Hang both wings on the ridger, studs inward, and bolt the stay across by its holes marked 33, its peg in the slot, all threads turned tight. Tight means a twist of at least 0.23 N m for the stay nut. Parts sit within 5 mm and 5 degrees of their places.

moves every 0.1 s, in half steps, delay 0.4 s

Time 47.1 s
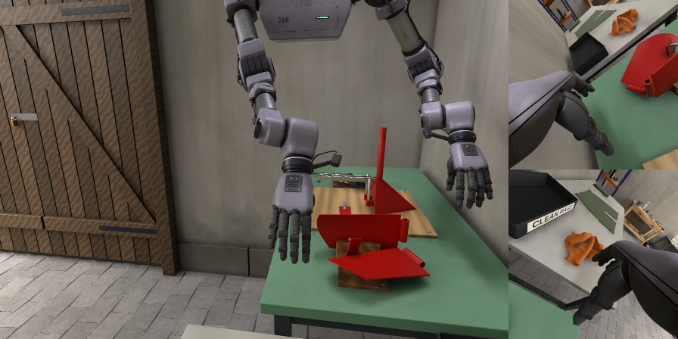C517 R522587404500600500480500402096t515488623i526605624m505606625r484606622l460602603e502506500 L634587462500600500520500598096t515512623i526395624m505394625r484394622l460398603e650509560

hold
R498500499
R495500497497502501500
R486500493496506500500
R476502490491508500500
R463500484487510500500
R456500485484514501500
R449498482479516501500
R441496480476516499500
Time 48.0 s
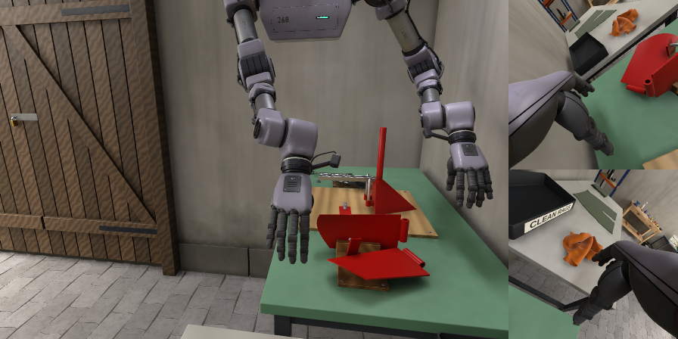C517 R521588404500600498478498403096t515488623i526605624m505606625r484606622l460602603e502506500 L634587462500600500520500598096t515512623i526395624m505394625r484394622l460398603e650509560

R431492478472516498500
R431490478470516499500
R429488481468514498500
R425482481465512494500
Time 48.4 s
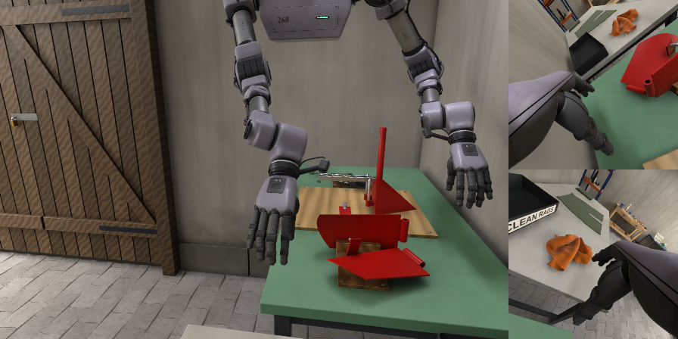C517 R510587399499599484467484407096t515488623i526605624m505606625r484606622l460602603e498509502 L634587462500600500520500598096t515512623i526395624m505394625r484394622l460398603e650509560

R422478487464508492500
R427476491462502491500
R432476498465498490500
R436476504469492485500
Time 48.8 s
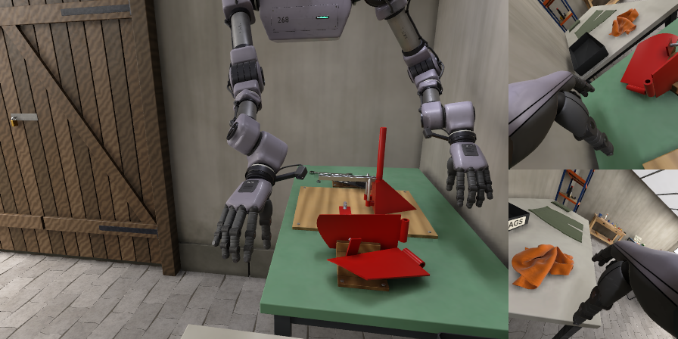C517 R494584393498592462456465417096t515488623i526605624m505606625r484606622l460602603e492512506 L634587462500600500520500598096t515512623i526395624m505394625r484394622l460398603e650509560

R439476511473488482500
R443480521476484482500e465518532
R453486528483480481500e471518533
R458494537493476477500e466514534
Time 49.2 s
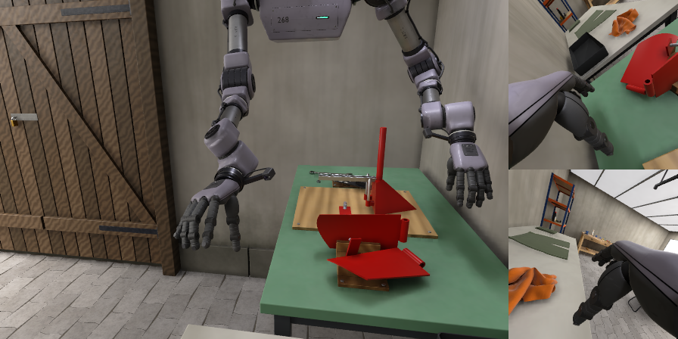C517 R480579391503581441453449428096t515488623i526605624m505606625r484606622l460602603e487515509 L634587462500600500520500598096t515512623i526395624m505394625r484394622l460398603e650509560

R453498546502474477500
R452508557511476477500
R453514564522480477500
R452520568531484477500
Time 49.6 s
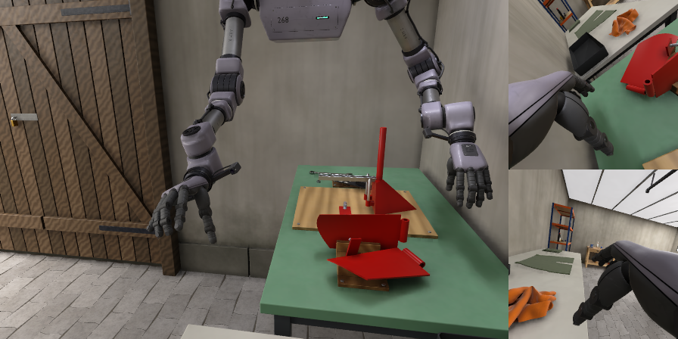C517 R468575395525567430454444431096t515488623i526605624m505606625r484606622l460602603e477520518 L634587462500600500520500598096t515512623i526395624m505394625r484394622l460398603e650509560

R445524573537490478500
R434526581544496482500
R430524584549504486500
R425522586553512488500
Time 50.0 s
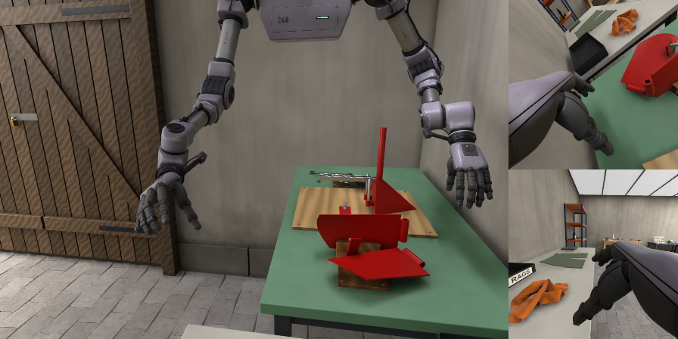C517 R459576407545568442459458419096t515488623i526605624m505606625r484606622l460602603e470522525 L634587462500600500520500598096t515512623i526395624m505394625r484394622l460398603e650509560

R420518588554520490500
R417512584551528496500
R413506583548534501500
R412498582547538505500
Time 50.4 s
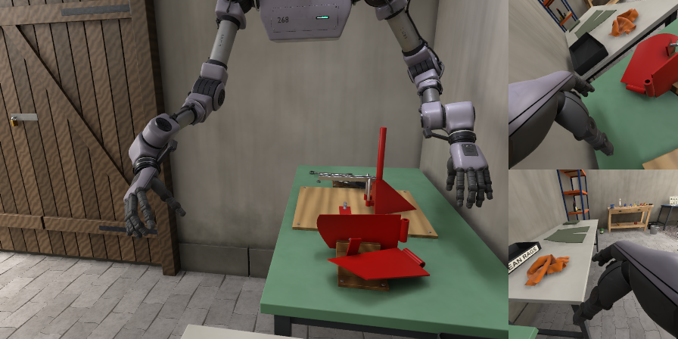C517 R446582425557575467458492410096t515488623i526605624m505606625r484606622l460602603e462522533 L634587462500600500520500598096t515512623i526395624m505394625r484394622l460398603e650509560

R410490581542542509500
R415484574536544513500
R418478569532546516500
R423474563527546518500
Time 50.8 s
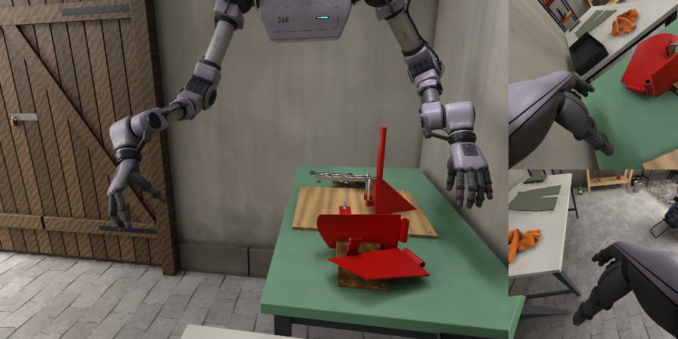C517 R425585447555583488438530427096t515488623i526605624m505606625r484606622l460602603e452521542 L634587462500600500520500598096t515512623i526395624m505394625r484394622l460398603e650509560

R429470559522544519500
R436468554516540521500
R444466546513538520500
R452468539509534518500
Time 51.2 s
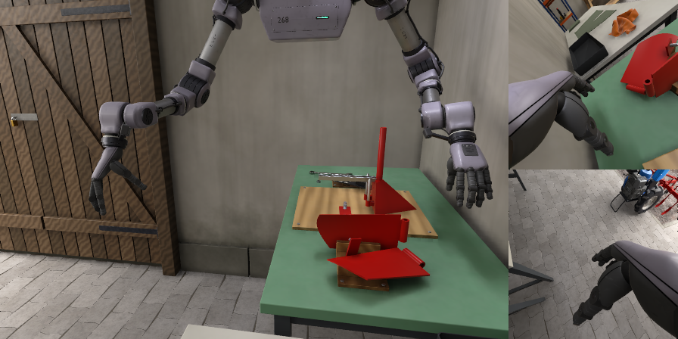C517 R408582462544589494418538457096t515488623i526605624m505606625r484606622l460602603e447520547 L634587462500600500520500598096t515512623i526395624m505394625r484394622l460398603e650509560

R459472534507528517500
R467474526506522516500
R477480520503516512500
R484486515503512508500
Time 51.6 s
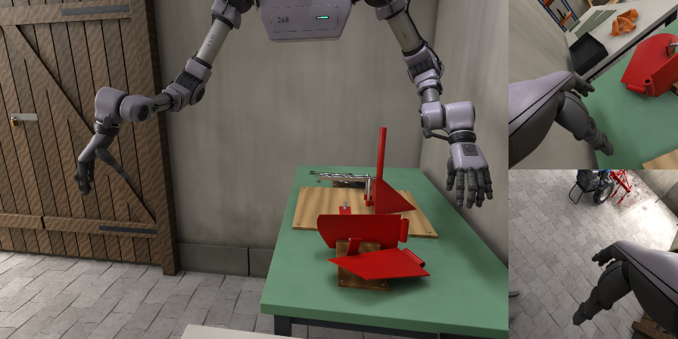C517 R393575474529596494405528490096t515488623i526605624m505606625r484606622l460602603e443518552 L634587462500600500520500598096t515512623i526395624m505394625r484394622l460398603e650509560

R489492508503508504500
R495496502
hold
hold
